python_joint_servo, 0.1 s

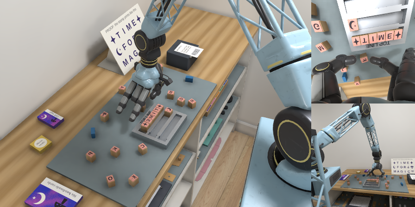R joints 43 50 10 106 -11 25 -97, 587 -358 66, 3 5 -100, 34 94 5, 35, tips 0 -30 158, 30 120 161, 0 28 161, -30 125 157. Torso joints 662. Base. Camera 199 599 996, 26 -69 -67, -94 -35 0
arm.servo_j([0.758, 0.873, 0.177, 1.850, -0.198, 0.441, -1.689])
arm.gripper.move(0.035)
arm.move_thumb(0.000, -0.030, 0.158)
arm.move_index(0.030, 0.120, 0.161)
arm.move_middle(0.000, 0.028, 0.161)
arm.move_ring(-0.030, 0.125, 0.157)
torso.move(0.662)
base.move(0.000, 0.000, 0.000)

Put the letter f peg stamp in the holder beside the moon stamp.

arm.servo_j([0.792, 0.915, 0.248, 1.785, -0.303, 0.505, -1.879])
arm.move_index(0.030, 0.123, 0.159)
arm.move_middle(0.000, 0.028, 0.160)
